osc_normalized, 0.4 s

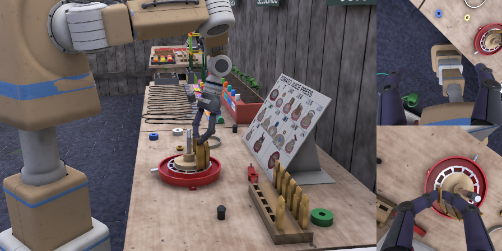R 370 -300 141, -29 10 -95, 27 96 2, 0, tips 0 -8 145, 0 9 146. L 396 104 422, 0 0 -100, 0 -100 0, 126, tips 0 75 146, 0 -74 147. Base. Camera -453 -960 533, 72 62 -31, 65 -76 -2

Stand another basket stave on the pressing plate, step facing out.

[0.000, -0.003, -0.053, 0.017, 0.001, -0.015, 1.00, 0.000, 0.000, 0.000, 0.000, 0.000, 0.000, 0.001, 0.000, 0.000, 0.000, 0.000, 0.000, -1.00, 0.000, 0.000, 0.000, 0.000, 0.000, 0.000, 0.000, 0.000, 0.000]
